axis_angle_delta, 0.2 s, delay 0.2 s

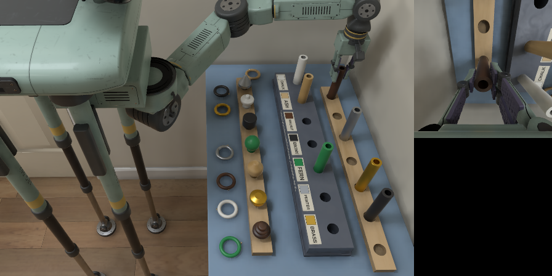R 796 224 122, 0 0 -100, -100 0 0, 26. Base. Camera 356 -656 901, 1 62 -78, 100 -1 0

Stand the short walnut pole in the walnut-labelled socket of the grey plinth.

position: -0.4 -0.4 3.3; rotation: -0.97 0.13 -0.19 0.1; gripper: 1.6
base: 0.0 0.0 0.0
